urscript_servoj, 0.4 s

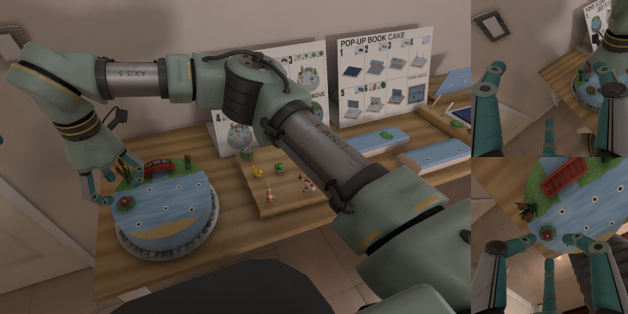R joints 93 -5 -83 80 -130 121 16, 459 116 156, 0 -1 -100, -89 -46 1, 48, tips 0 -32 146, 28 16 147, -28 16 146. L joints 42 85 -19 135 -114 58 -64, 464 295 309, 76 -46 -46, -36 -89 28, 142, tips 0 82 147, 71 -41 147, -71 -41 147. Torso joints 373. Base. Head -19 46. Camera 102 -22 549, 65 -22 -72, -32 -95 0
servoj([1.6229, -0.0846, -1.4521, 1.3925, -2.2608, 2.1069, 0.2798]) # right
rq_move(168) # right
set_thumb([0.000, -0.032, 0.146]) # right
set_index([0.028, 0.016, 0.147]) # right
set_middle([-0.028, 0.016, 0.146]) # right
servoj([0.7279, 1.4779, -0.3288, 2.3519, -1.9859, 1.0195, -1.1168]) # left
rq_move(0) # left
set_thumb([0.000, 0.082, 0.147]) # left
set_index([0.071, -0.041, 0.147]) # left
set_middle([-0.071, -0.041, 0.147]) # left
set_torso([0.373])
set_base([0.000, 0.000, 0.0000])
set_head([-0.3271, 0.8041])

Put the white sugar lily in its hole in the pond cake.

servoj([1.7480, 0.0506, -1.3986, 1.4245, -2.2181, 2.2374, 0.2369]) # right
rq_move(169) # right
set_index([0.027, 0.016, 0.147]) # right
set_middle([-0.027, 0.016, 0.146]) # right
servoj([0.7214, 1.4790, -0.3309, 2.3537, -1.9906, 1.0125, -1.1125]) # left
set_torso([0.375])
set_base([0.000, 0.000, 0.0002])
